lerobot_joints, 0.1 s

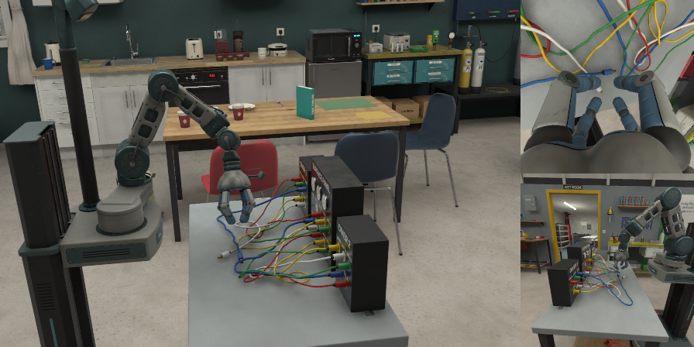R joints -78 73 20 122 31 35 114, 426 45 125, 3 -42 -91, -61 -73 32, 37, tips 0 -28 158, 28 0 158, 0 28 157, -28 0 157. Torso joints 589. Base. Camera 348 -1524 862, 9 93 -35, 99 -11 -3
{"j1.pos": -78.4, "j2.pos": 72.8, "j3.pos": 19.8, "j4.pos": 121.9, "j5.pos": 31.0, "j6.pos": 34.6, "j7.pos": 113.9, "grip.pos": 23, "thumb_x.pos": 0.0, "thumb_y.pos": -27.8, "thumb_z.pos": 157.6, "index_x.pos": 28.3, "index_y.pos": 0.0, "index_z.pos": 157.6, "middle_x.pos": 0.0, "middle_y.pos": 28.3, "middle_z.pos": 157.3, "ring_x.pos": -28.2, "ring_y.pos": 0.0, "ring_z.pos": 157.4, "t1.pos": 589.1, "forward.pos": 0.0, "left.pos": 0.0, "turn_left.pos": 0.0}

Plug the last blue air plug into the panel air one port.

{"j1.pos": -78.7, "j2.pos": 72.6, "j3.pos": 27.4, "j4.pos": 122.5, "j5.pos": 36.9, "j6.pos": 30.5, "j7.pos": 125.6, "grip.pos": 23, "thumb_x.pos": 0.0, "thumb_y.pos": -27.7, "thumb_z.pos": 157.6, "index_x.pos": 28.2, "index_y.pos": 0.0, "index_z.pos": 157.6, "middle_x.pos": 0.0, "middle_y.pos": 28.2, "middle_z.pos": 157.4, "ring_x.pos": -28.1, "ring_y.pos": 0.0, "ring_z.pos": 157.5, "t1.pos": 589.1, "forward.pos": 0.0, "left.pos": 0.0, "turn_left.pos": 0.0}
